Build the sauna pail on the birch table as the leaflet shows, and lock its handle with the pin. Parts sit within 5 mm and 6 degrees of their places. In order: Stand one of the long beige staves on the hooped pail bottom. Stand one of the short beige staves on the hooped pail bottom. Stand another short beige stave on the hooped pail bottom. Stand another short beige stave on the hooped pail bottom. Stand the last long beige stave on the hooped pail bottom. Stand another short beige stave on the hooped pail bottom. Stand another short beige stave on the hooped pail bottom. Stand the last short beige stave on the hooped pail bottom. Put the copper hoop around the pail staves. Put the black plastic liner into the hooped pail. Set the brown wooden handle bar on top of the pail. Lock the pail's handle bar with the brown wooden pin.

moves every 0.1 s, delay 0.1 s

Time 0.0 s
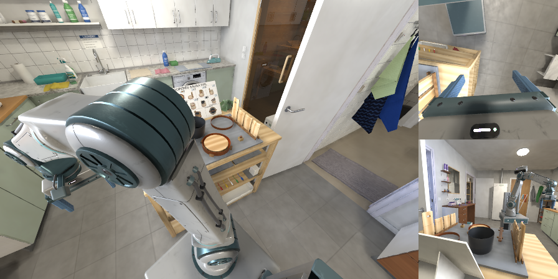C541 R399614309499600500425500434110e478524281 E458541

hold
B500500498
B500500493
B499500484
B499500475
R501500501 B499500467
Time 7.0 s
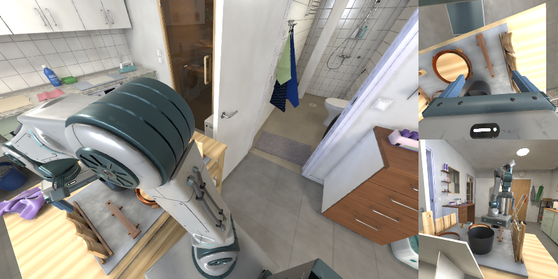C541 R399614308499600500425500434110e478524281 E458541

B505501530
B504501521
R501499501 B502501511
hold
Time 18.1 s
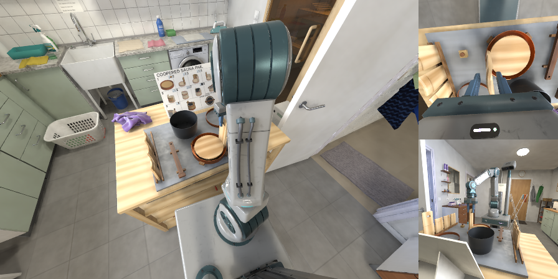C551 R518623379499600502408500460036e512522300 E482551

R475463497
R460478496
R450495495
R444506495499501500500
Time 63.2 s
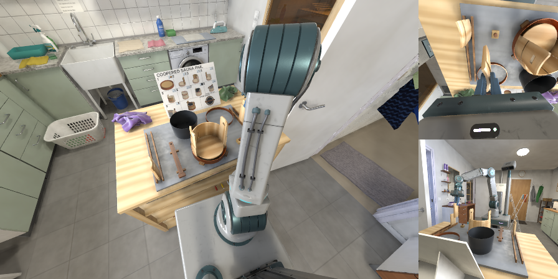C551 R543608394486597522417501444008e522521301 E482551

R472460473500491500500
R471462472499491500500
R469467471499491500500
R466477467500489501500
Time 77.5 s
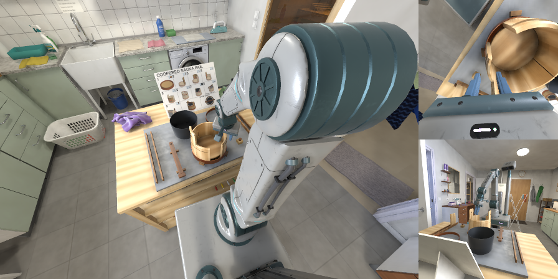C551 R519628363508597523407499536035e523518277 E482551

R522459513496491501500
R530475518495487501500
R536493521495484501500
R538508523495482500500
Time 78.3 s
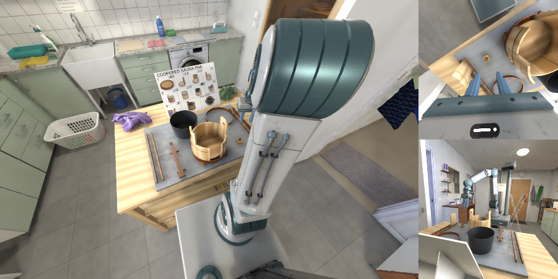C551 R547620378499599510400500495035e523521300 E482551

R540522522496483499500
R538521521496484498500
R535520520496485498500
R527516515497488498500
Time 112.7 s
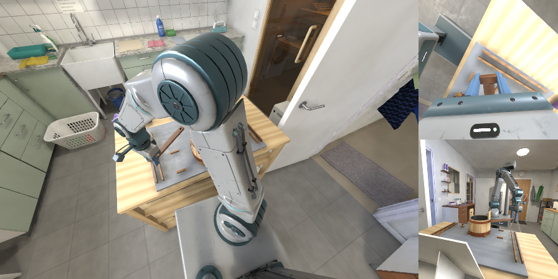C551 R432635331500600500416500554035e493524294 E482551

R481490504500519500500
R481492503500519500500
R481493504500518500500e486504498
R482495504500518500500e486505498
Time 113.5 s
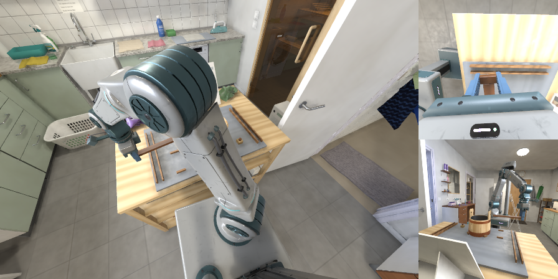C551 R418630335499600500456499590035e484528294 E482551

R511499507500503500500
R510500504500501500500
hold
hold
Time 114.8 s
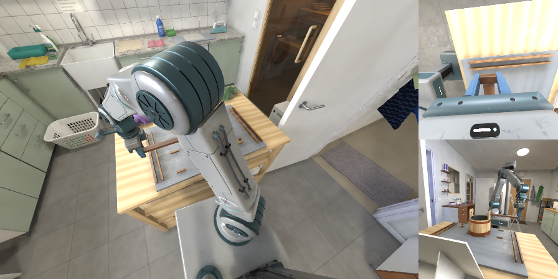C551 R424629339499600500461499592035e488526294 E482551

R507500503
R505500502
hold
hold
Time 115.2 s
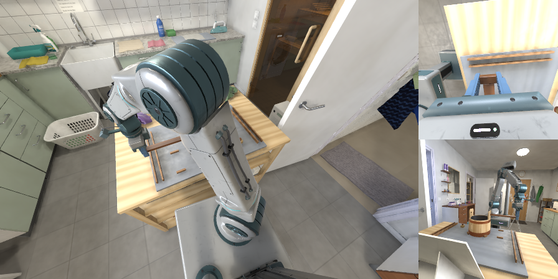C551 R427629340499600500460499592035e489526294 E482551

hold
R503500501
R506500503
R508500504
R507500503
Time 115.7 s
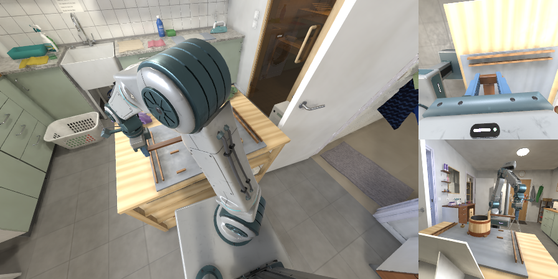C551 R428629340499600500461499592035e490525294 E482551

R504500501
hold
hold
R511500505
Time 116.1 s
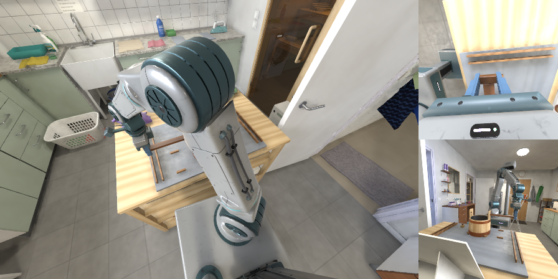C551 R430629341499600500460499592035e490525294 E482551

R523500511
R532499515
R535500515
R535500516
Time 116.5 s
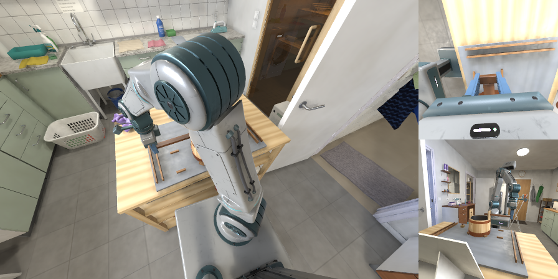C551 R440629345499600500461499592035e496523294 E482551

R535500516
R535500516
R534500515
R528500512
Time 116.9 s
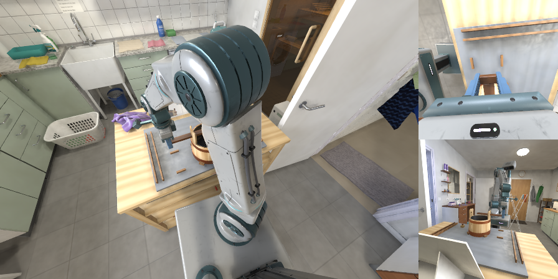C551 R456629353499600500461499592035e502522294 E482551

R521500509
R515500507
R512500506
R511500505
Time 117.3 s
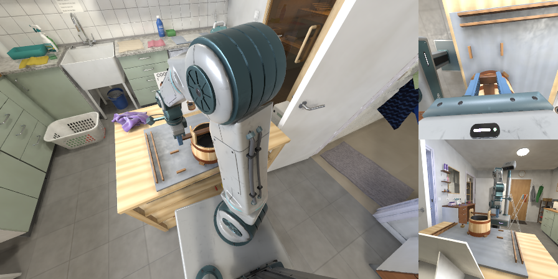C551 R463629356499600500461499592035e504521294 E482551

R510500504
R507500503
hold
hold
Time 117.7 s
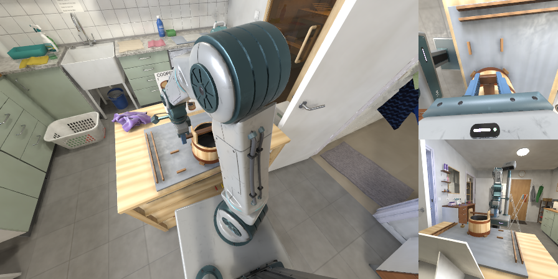C551 R466629357499600501461499592035e505521294 E482551

hold
hold
R509500504
R515500507
R520501509
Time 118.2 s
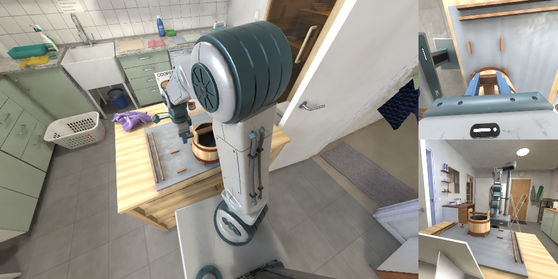C551 R468629358498600500461499592035e507521294 E482551

R522502510
R521503510
hold
hold
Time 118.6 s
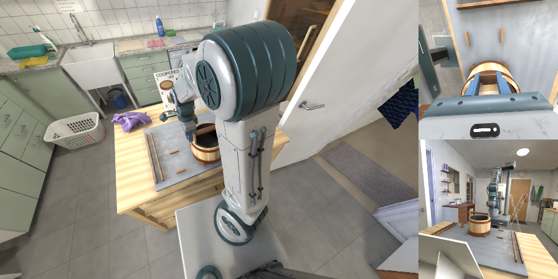C551 R473630360499600500461499592035e506521294 E482551

R497499499
R499499499
hold
hold
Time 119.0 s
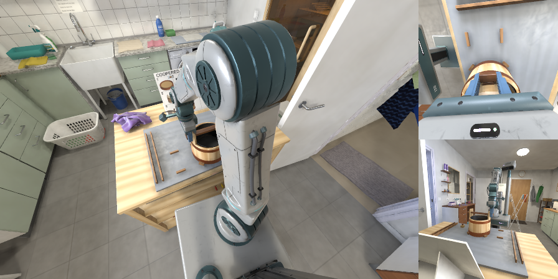C551 R473630360499600501461499592035e507521294 E482551

hold
R500500500500500500517
hold
R501500501
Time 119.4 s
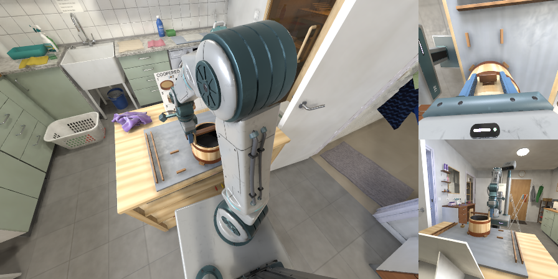C551 R473630360499600501461499592052e507521294 E482551

hold
hold
hold
R500486500500500500486
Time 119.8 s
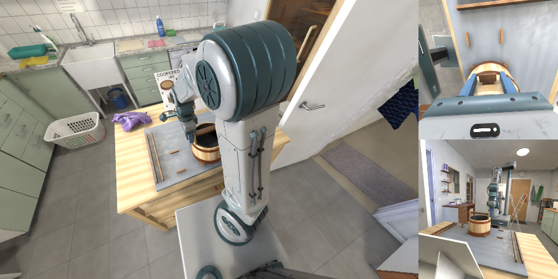C551 R473630360499600501461499592052e507521294 E482551

R500471500
R503457500500498500500
R506452501500494499500
R512463504500488499500
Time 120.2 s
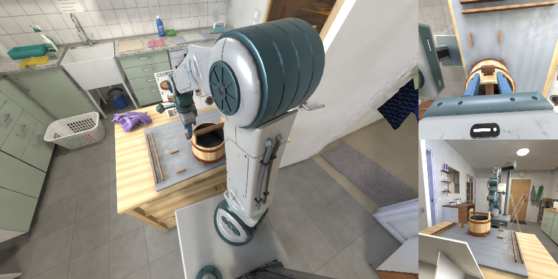C551 R474613360499600501457499590038e513519288 E482551

R517481505500483500500
R519494507499481500500
R519499507499480500500
R519500506500480500500
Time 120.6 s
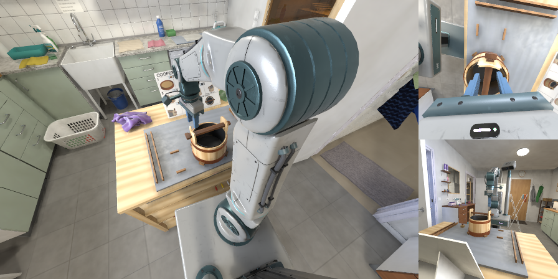C551 R483609363499600500432499573038e516519287 E482551

R520500506500480500500
R520500506500480500500
R519501507500480500500
R519500506500480500500
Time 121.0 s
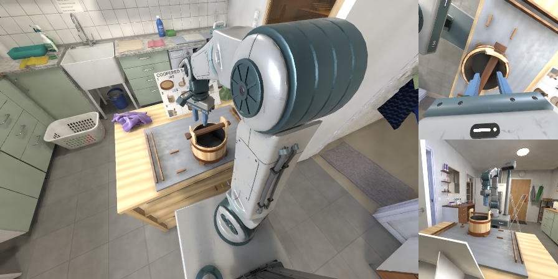C551 R490609365499600500415499553038e517519286 E482551

R520500506500481500500
R520500506500481499500
R519500506500480499500
R519500506500480500500
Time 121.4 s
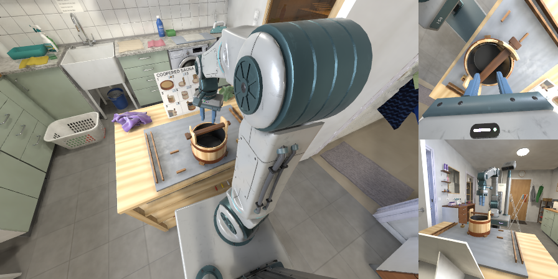C551 R498608368500600500404500527038e518519287 E482551

R520500506500480500500
R520500507500480500500
R519500507500480500500
R519500506500481500500
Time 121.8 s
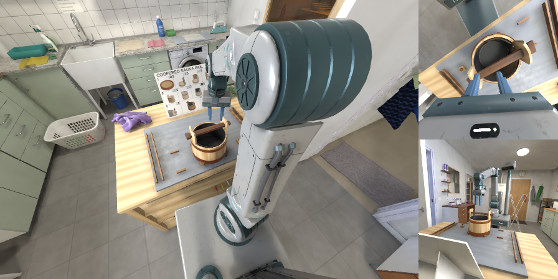C551 R508609371500600500400500494038e518519288 E482551

R519500506500481500500
R519500506500480500500
R519500507500480500500
R519500506500480499500
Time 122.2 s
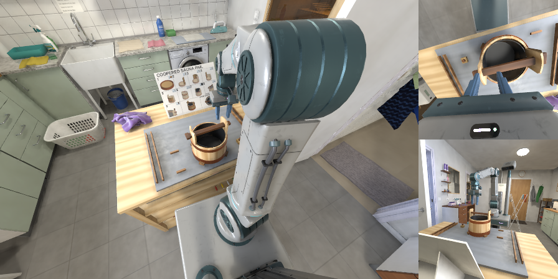C551 R515609373500600500405500469038e519519290 E482551

R520500506500480499500
R520500506500480500500
R520500507500481500500
R519500507500481500500
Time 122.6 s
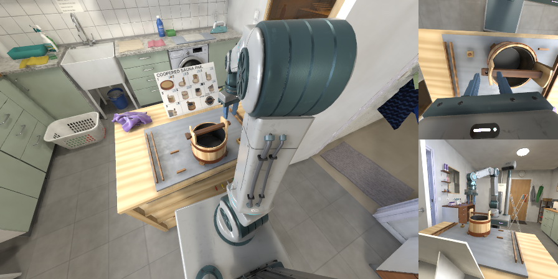C551 R525609376500600500420500440038e519520292 E482551

R518501506500480500500
R519504506500480500500
R520509506500480500500
R520521507500480500500
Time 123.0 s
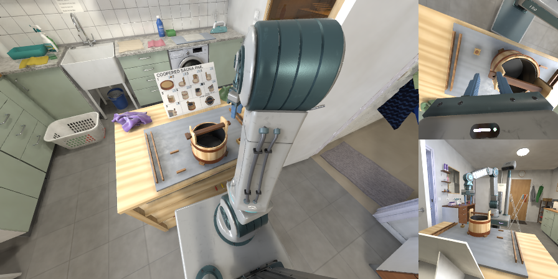C551 R532610378500600500438500421038e519520296 E482551

R519532507501480500500
R518543506501481500500
R517550506500482500500
R515554505500485500500
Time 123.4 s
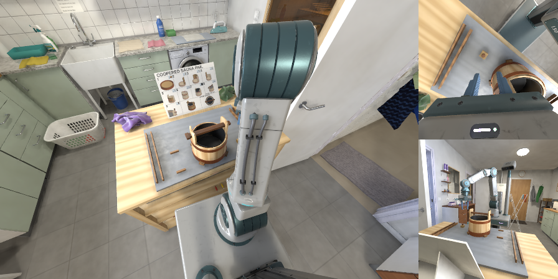C551 R540628381500600500462500407038e518524308 E482551

R511555505501488500500
R509551503501491500500e499516534
R507547502500493500500
R505536502500495500500
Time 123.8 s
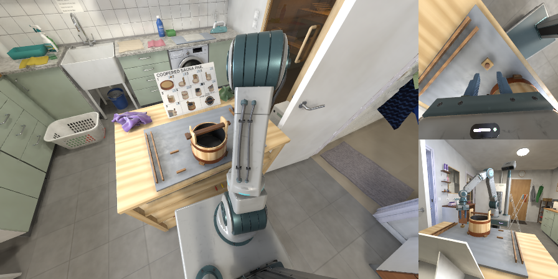C551 R544650382500600500476500403038e519530322 E482551

R503524501501496500500
R501511500
R500504500
hold
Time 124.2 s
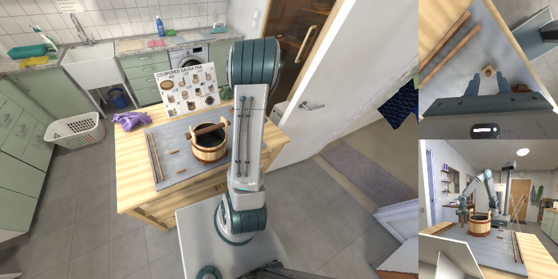C551 R545656382500600501480501402038e520533327 E482551

hold
hold
R500506500
R501512499500501499500
R501515499
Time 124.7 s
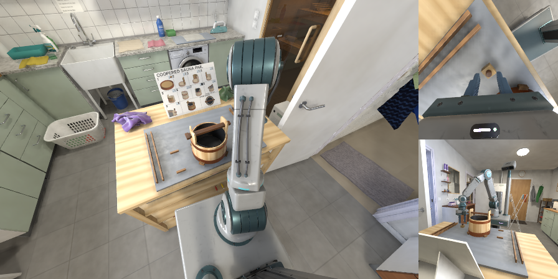C551 R545658382501600501480501402038e520534328 E482551

R500513499
R501508500
hold
R500500500
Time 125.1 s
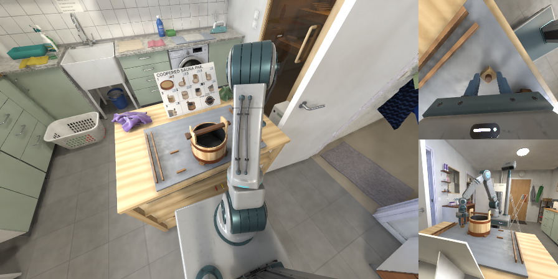C551 R545663382501600501479501402038e520536331 E482551

R500499500500500500462
R500500500
R500500500
hold
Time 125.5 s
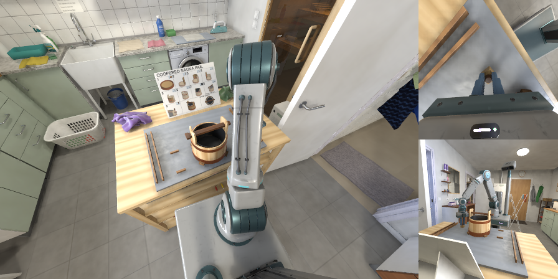C551 R545662382501600501479501402014e520535331 E482551

R500498500
R500490500
R500481500
R500478499
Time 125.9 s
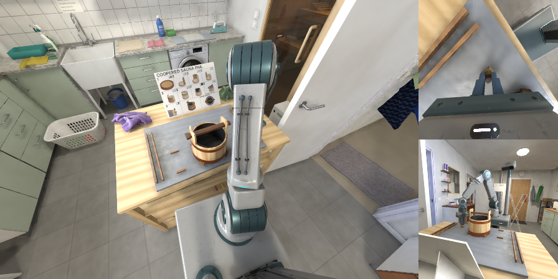C551 R545660382501600501479501402014e520534328 E482551

R500482499
R500490500
hold
hold
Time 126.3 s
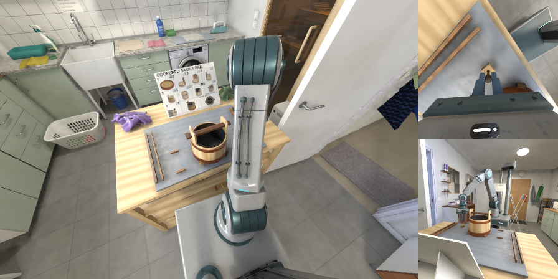C551 R545653382501600501479501402014e520532325 E482551

hold
R496487501500496500500
R492474501500492500500
R487460500500487500500
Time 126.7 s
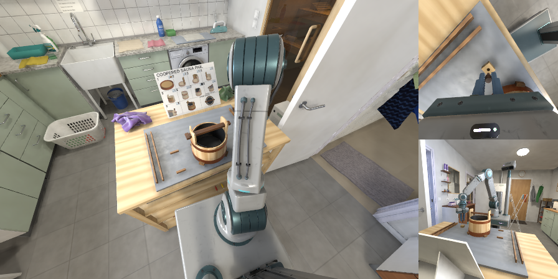C551 R543648382501600501485501401014e519530321 E482551

R484452500499484500500
R482448501499483500500
R481448501499482500500
R481452501499481501500
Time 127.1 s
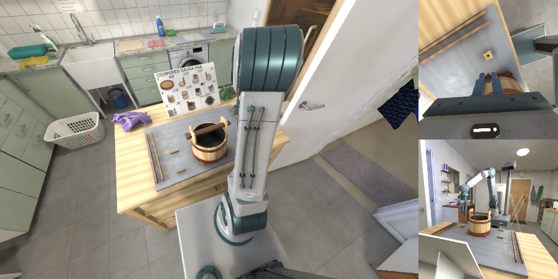C551 R536627383501600501509500400014e519524308 E482551

R481459501499481501500
R481473501500483500500
R481487500500486500500
R481497498500490500500
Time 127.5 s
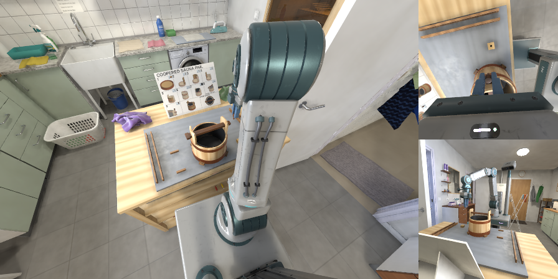C551 R528615383501600500534500406014e519522302 E482551

R483503496500494500500
R489503496
hold
hold
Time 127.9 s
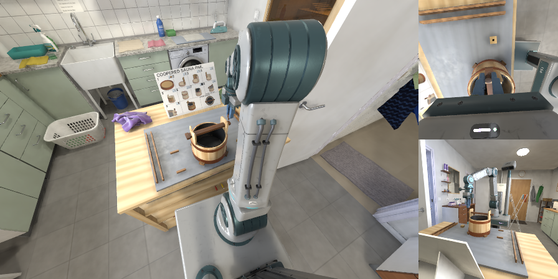C551 R523615382501600501539500408014e518521300 E482551

hold
hold
R499503499498500503500
R498505498497499506500
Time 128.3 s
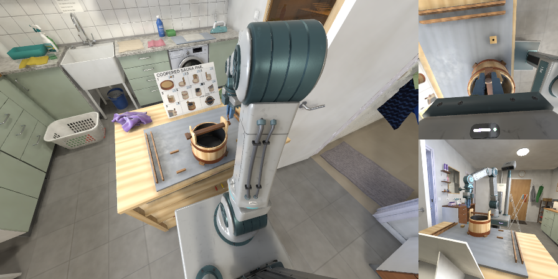C551 R523616382499600500539500408014e518522301 E482551

R499506498497499507500
R499505498498500505500
R499505499499500503500
R499505499
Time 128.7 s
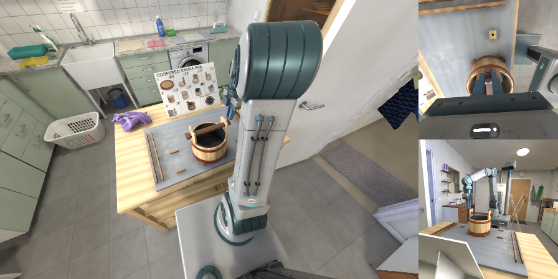C551 R522618381492600496539500408014e519522303 E482551

R499505499
R499505500
R500505500
R500505500
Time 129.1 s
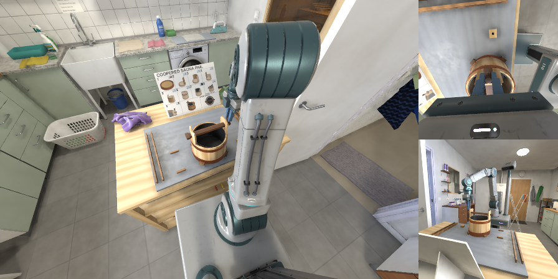C551 R522620381491600496540500408014e519522304 E482551

R501504500501500498500
R501503501502500495500
R501503501503500494500
R501503501503500495500
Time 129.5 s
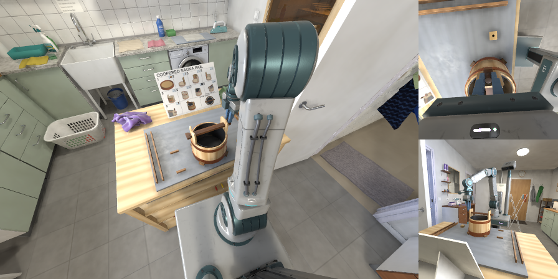C551 R522622381497600499540500408014e518522303 E482551

hold
R501500500
hold
hold
hold
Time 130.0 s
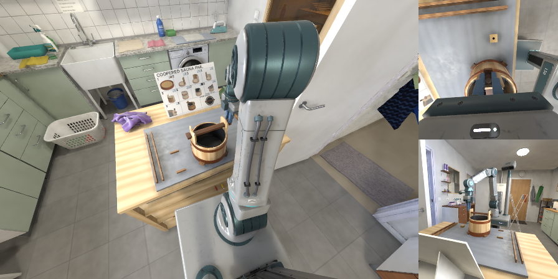C551 R523622381499600500540501408014e518522303 E482551

R500502500
R501504500
R501506500
R501505500
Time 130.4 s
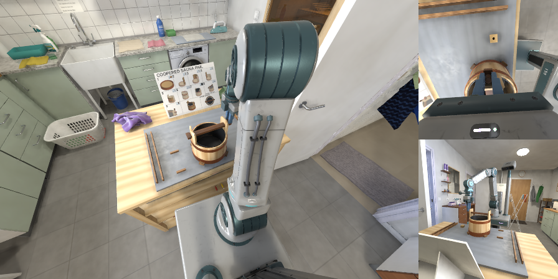C551 R523624381499600500540501408014e518522303 E482551

R500503500
hold
hold
R500501500499500500526
R500500500
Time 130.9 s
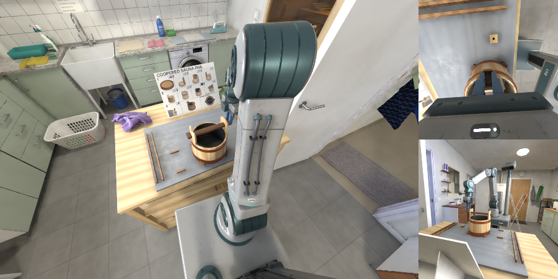C551 R523624381499600500540501408019e518522304 E482551

hold
R501498500500500500520
R502489501
R505479502500500500540
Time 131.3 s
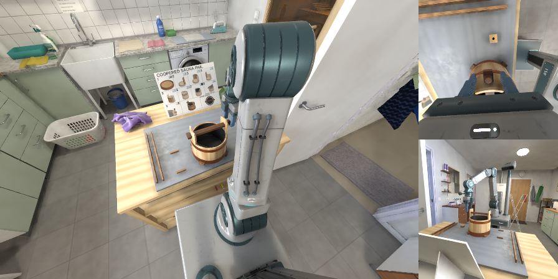C551 R523624381499600499540500408060e518522304 E482551

R513469506501500500540
R521463509500500500520
R524465511
R523472511
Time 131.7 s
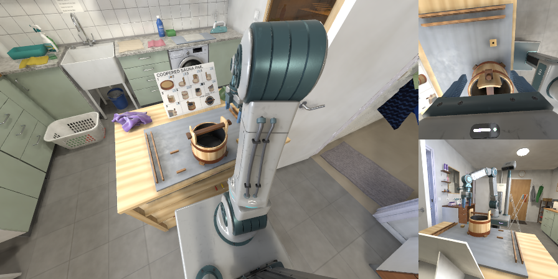C551 R530610384499600500540500408110e520522301 E482551

R519480509
R513486506
R506493502
R502498501
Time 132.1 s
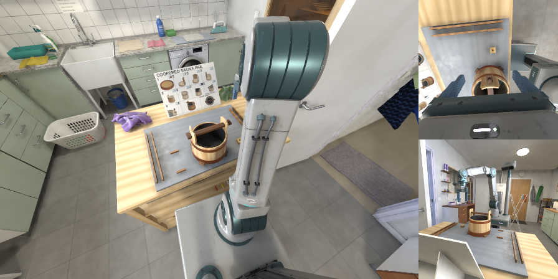C551 R537602387499600499540500408110e521522303 E482551

hold
R500500500
hold
hold
